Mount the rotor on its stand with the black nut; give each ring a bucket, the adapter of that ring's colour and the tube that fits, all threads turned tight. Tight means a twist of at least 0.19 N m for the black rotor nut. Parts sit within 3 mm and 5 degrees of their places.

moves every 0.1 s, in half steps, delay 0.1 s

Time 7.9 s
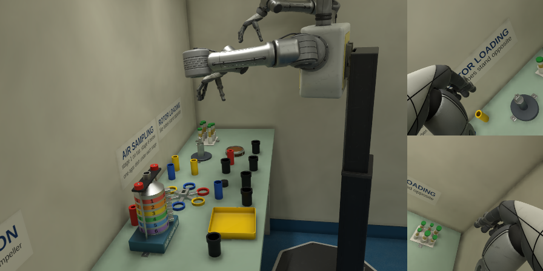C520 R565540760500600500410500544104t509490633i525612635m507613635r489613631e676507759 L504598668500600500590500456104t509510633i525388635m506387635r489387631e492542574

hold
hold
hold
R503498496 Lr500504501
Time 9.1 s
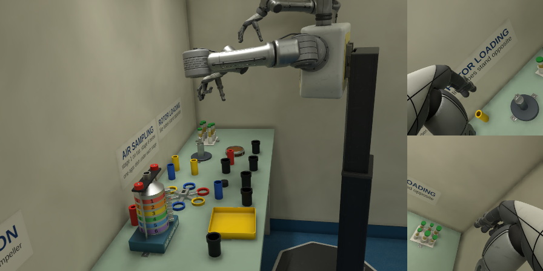C520 R565540760500600500410500544104t509490633i525612635m507613635r489613631e676507759 L504598668500600500590500456104t509510633i526388635m506387635r489457573e492542574

L494512481t501492501i500507501m500506500
L487526468500498500500t502490500i500510500m500509500
L478542453500496500500t502490500i500510500m500511500
L472556442500496500500t502490500i500509499m500511500
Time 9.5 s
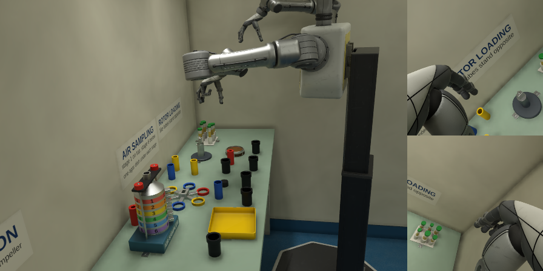C520 R565540760500600500410500544104t509490633i525612635m507613635r489613631e676507759 L502602664500600500590500457088t510501634i526397636m506395635r489456572e492544571

L466566432500494500500t502490500i500509500m500511500
L463570427500494500500t502489500i500510500m500511500e512532427
L461572423500494500500t500499500i500501500m500501500e515528425
L462572425500494500500t500488500i499507500m500506500r500500498e519532427
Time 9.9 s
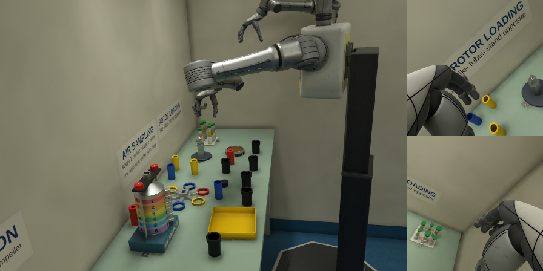C520 R565540760500600500410500544104t509490633i525612635m507613635r489613631e676507759 L495616651500600499592499460063t512488634i526409636m506409635r489456572e493551557

L462572425501492502500t500499500i500502500m500502500r501500500e521530431
L462572425501492502500t500500499i500501500m500501500
L462572425500494500500t500503500i500501500m500501500r500500501
L463572427500494500500i500502500m500502500
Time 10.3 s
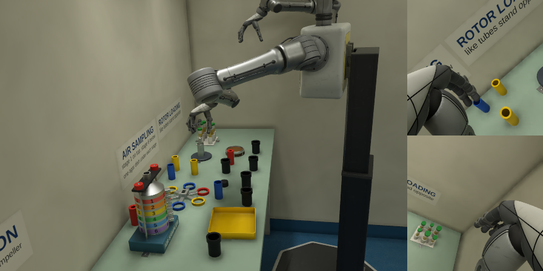C520 R565540760500600500410500544104t509490633i525612635m507613635r489613631e676507758 L487631636500600499594500465060t513486634i525410636m506410635r490456571e498557542

L462572425501494502500t500499500e525520447
L462572425501494502500t500499500
L462572425502494499500
L463572427502492499500
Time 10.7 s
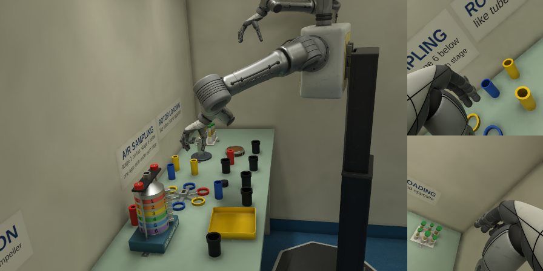C520 R565540760500600500410500544104t509490633i525612635m507613635r489613631e676507759 L479646620500600499595500469057t513486634i525413636m506412635r489456572e503562531

L463572427501492502500e524522468
L463572427499494503500
L463572427501494502500
L465572430500494500500
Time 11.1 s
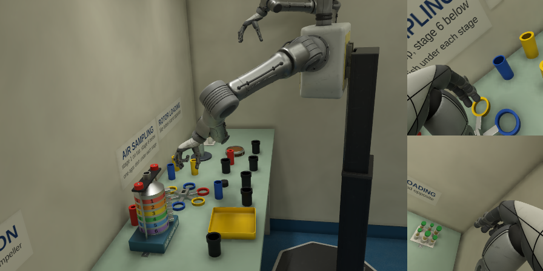C520 R565540760500600500410500544104t509490633i525612635m507613635r489613631e676507759 L471662605500600499596500473057t513486634i525413636m506412635r489456572e508566523

L470566439500494500500
L476556454e511526499
L485544469501498502500e508522502
L493530483
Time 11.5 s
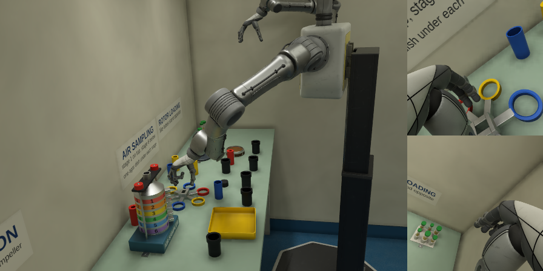C520 R565539760500600500410500544104t509490633i525612635m507613635r489613631e676507759 L465675594501600500597499476057t513486634i525413636m506412635r489456572e512572520

L498512492
L501502497
hold
hold
hold
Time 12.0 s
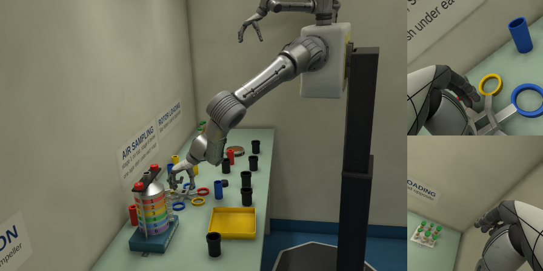C520 R565540760500600500410500544104t509490633i525612635m507613635r489613631e676507759 L464678593500600500597500477057t513486634i525413636m506412635r489456572e513574520

hold
L503496498
hold
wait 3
Le517528493
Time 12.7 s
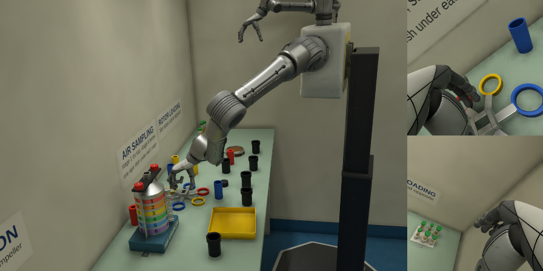C520 R565540760500600500410500544104t509490633i525612635m507613635r489613631e676507759 L464678593500600500597500477057t513486634i525413636m506412635r489456572e513574520

Le538552481
Le548564480
L502498499e551564485
Le552566491
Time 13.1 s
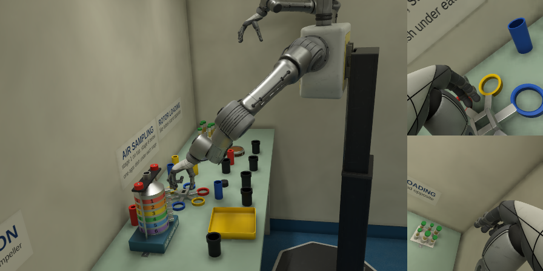C520 R565539760500600500410500544104t509490633i525612635m507613635r489613631e676507759 L464678593501600500597499476057t513486634i525413636m506412635r489456572e520582516

Le555570496
Le558572502
Le560574510
Le562574516
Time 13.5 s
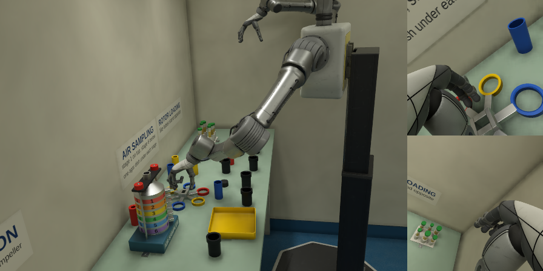C520 R565540760500600500410500544104t509490633i525612635m507613635r489613631e676507759 L464678593501600500597499476057t513486634i525413636m506412635r489456572e531596515

Le563574526
Le564574535
Le563570543
Le541548532
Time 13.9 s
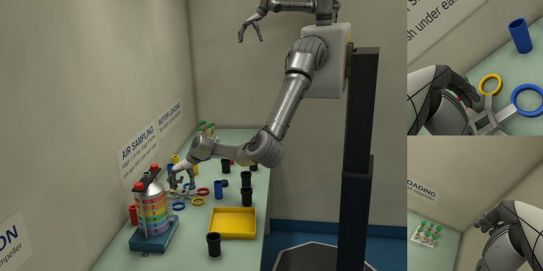C520 R565540760500600500410500544104t509490633i525612635m507613635r489613631e676507759 L464678593501600500597499477057t513486634i525413636m506412635r489456572e544610519

L502498499
hold
hold
hold
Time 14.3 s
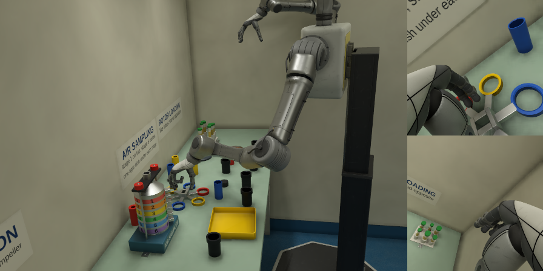C520 R565540760500600500410500544104t509490633i525612635m507613635r489613631e676507759 L464678593500600500597500477057t513486634i525413636m506412635r489456572e550616523

L501514497t500498500i500502500m500503500
L500528496500498500500t501494500i500506500m500506500
L500530496t501491500i500509500m500509500
L502520499t502490500i500511500m500510500
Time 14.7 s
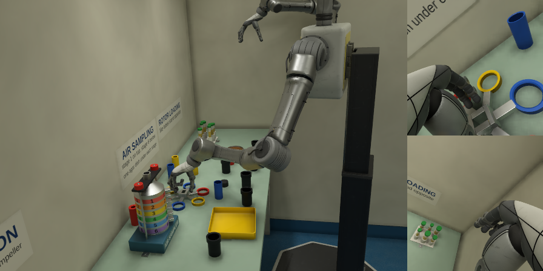C520 R565540760500600500410500544104t509490633i525612635m507613635r489613631e676507759 L464682592500600500597500477049t513482634i525417636m506417635r489456572e550617524

L502510499t502490500i500511500m500511500
Lt501491500i500506500m501505500
Lt500501500i500502500m500501500
Lt500491498i499506498m500504498r500500498
Lt501481495i499511497m499510496r500500497
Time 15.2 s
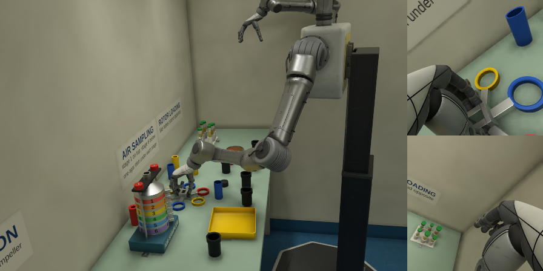C520 R565540760500600500410500544104t509490633i525612635m507613635r489613631e676507759 L464684592500600500597500478034t514475634i526425636m507425636r489456572e551618525

L501496497t502473492i498514496m500513495r500500497
L501482497t502474492r500500497
L502460499t502473491i498516495m500515495r500500497
L502430503t502473491r500500497
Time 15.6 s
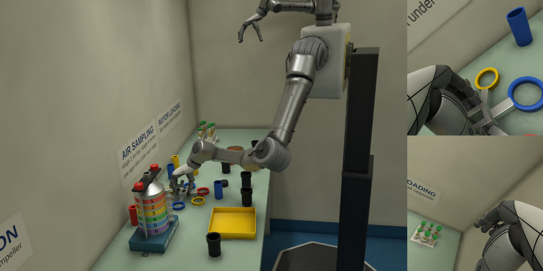C520 R565540760500600500410500544104t509490633i525612635m507613635r489613631e676507759 L464682592500600500597500478030t515473634i525426636m507426635r489456568e551618524

L504408511t502473492r500500497
L507400533t502472491i498516496r500499497
L511404556t503472491i498515496r500499497
L516426581t503472491r500499497e461500545
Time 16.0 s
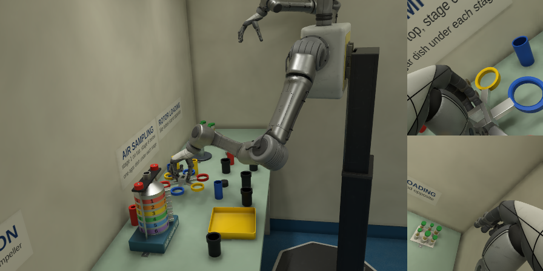C520 R565539760500600500410500544104t509490633i525612635m507613635r489613631e676507759 L465665596500600500597500478030t515473634i526427635m507427635r489456564e548615522

L518444598t503472491e458510565
L520462608t503472491r500499498e463516581
L522472612t503472491e469520588
L522476612t503472491r500498499e472516594
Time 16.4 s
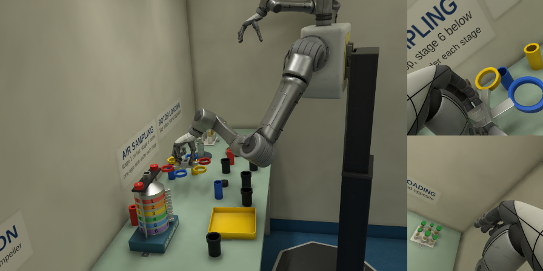C520 R565540760500600500410500544104t509490633i525612635m507613635r489613631e676507759 L468655617500600500597500478030t515473634i526427636m507427635r489455561e540616534

L522478609t503472491e475512594
L521478607t503472491e476508596
L521480607t503472491e479504597
L522480609t503472491e482500599
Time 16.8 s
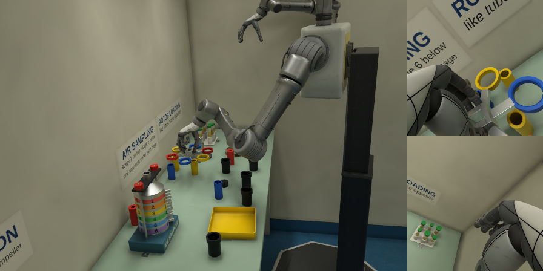C520 R565540760500600500410500544104t509490633i525612635m507613635r489613631e676507759 L472651640500600500597500478030t515473634i526427636m507427635r489453560e535619553

L521478610t503472491e485494600
L521478610t503472491e488490601
L521478607t503472491e490484600
L521478607501502502500t503472491e489478598
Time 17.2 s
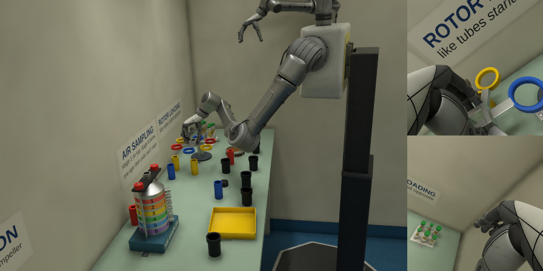C520 R565540760500600500410500544104t509490633i525612635m507613635r489613631e676507759 L477648663500600499597500478030t515473634i526427636m507427635r489453560e532618574

L521478607t503472491e475462590
L521482607t503472491e478456591
L520486606t503472491e494460595
L519498595t503472491e508468592
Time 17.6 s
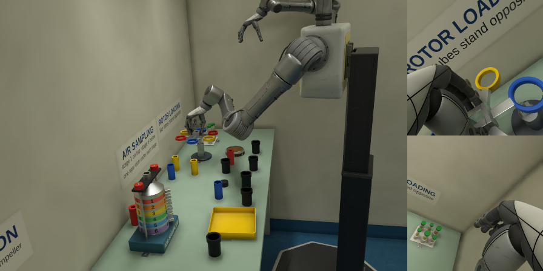C520 R565540760500600500410500544104t509490633i525612635m507613635r489613631e676507759 L481645686500600499597500477030t515473634i526427636m507427635r489453560e529612593

L517510580t503472491e514474577
L511520549t503472491
L506522522t503472491
L501516502t503472491
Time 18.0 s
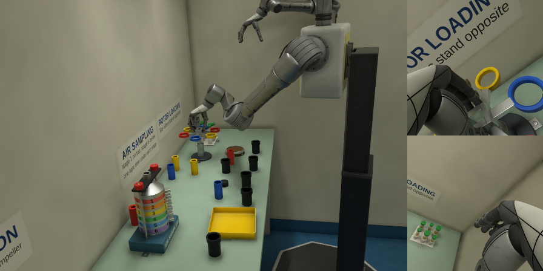C520 R565540761500600500410500544104t509490633i525612635m507613635r489613631e676507759 L483649701500600499597500477030t515473634i526427636m507427635r489453560e531607609

Lt503472491
Lt503472491
Lt503472491
Lt503472491
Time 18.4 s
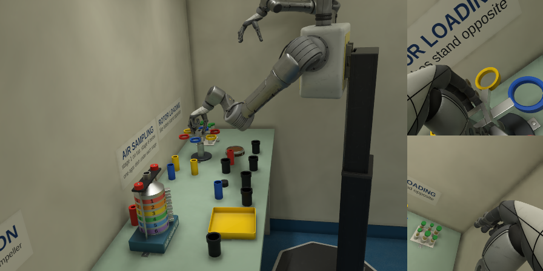C520 R565540760500600500410500544104t509490633i525612635m507613635r489613631e676507759 L483650701500600500597500477030t515473634i526427636m507427635r489453560e532607609

Lt504472491
L503494496t504472491
L502494495t504472491
Lt504472491
Lt504472491
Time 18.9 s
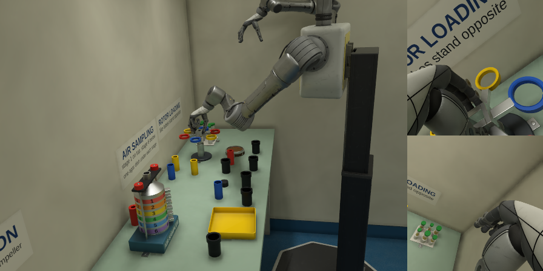C520 R565540760500600500410500544104t509490633i525612635m507613635r489613631e676507759 L483650701500600500597500477030t515473634i526427636m507427635r489453560e532607609

Lt504472491
Lt504472491
L503496496500498500500t504472491
L503498496500496500500t504472491
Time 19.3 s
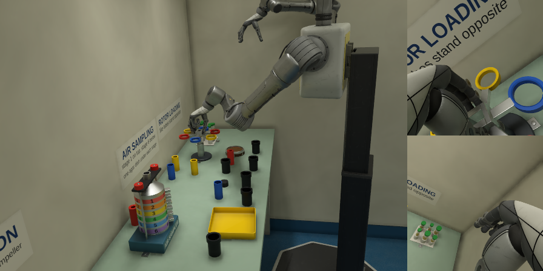C520 R565540760500600500410500544104t509490633i525612635m507613635r489613631e676507759 L483650701500600500597500477030t515473634i526427636m507427635r489453560e532607609

L501508497t504472491
L501520497t504472491
L503524496t504472491
L503520496t504472491
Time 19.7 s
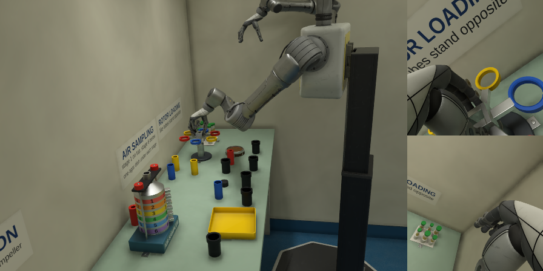C520 R565540760500600500410500544104t509490633i525612635m507613635r489613631e676507759 L483654701500600499598500478030t515473634i526427636m507427635r489453560e533608610

L501518497t504472491
L501522497t504472491m498514495
L503524496t504472491
L502522499t504472491
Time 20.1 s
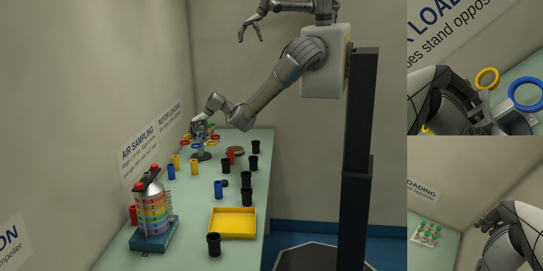C520 R565540760500600500410500544104t509490633i525612635m507613635r489613631e676507759 L483659701500600499598500478030t515473634i526427636m506427635r489453560e534609610

L501514497t504472491m500514495
L503504496t504472491
Lt504471491
Lt504472491
